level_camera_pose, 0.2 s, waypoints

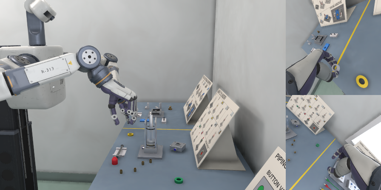R -61 244 785, 0 100 0, 100 0 8, 18, tips 16 24 124, 16 70 126, 6 44 74, -10 40 66, -22 40 59. L -74 457 1466, 0 100 0, -63 0 -77, 21, tips 15 -27 125, 24 -63 126, 6 -63 125, -10 -43 56, -22 -42 51. Base. Camera 517, 0 20 98, 100 1 0
R485561446500600500600500508018t500500500i500500500m500500500r500500500l500500500 L481614616500600500437500423021t500500500i500500500m500500500r500500500l500500500 B500500500

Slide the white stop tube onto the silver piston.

Rm500500499 L485607604500600500426500433007t501490498i499506499m500502499r500501501
